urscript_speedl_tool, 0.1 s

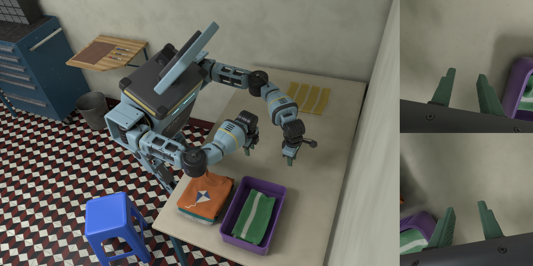R 77 1210 1061, 2 100 4, 55 -5 83, 36. L 260 1213 979, 2 100 2, -55 2 -84, 34. Base. Camera 2118, -10 70 70, 99 13 0

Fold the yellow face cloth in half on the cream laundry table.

speedl(in_tool([0.048, 0.134, 0.047, 0.00, 0.00, 0.00]), a=5) # right
rq_move(168) # right
speedl(in_tool([0.013, -0.033, 0.026, 0.02, -0.01, -0.01]), a=5) # left
rq_move(177) # left
set_base([0.000, 0.000, 0.00])
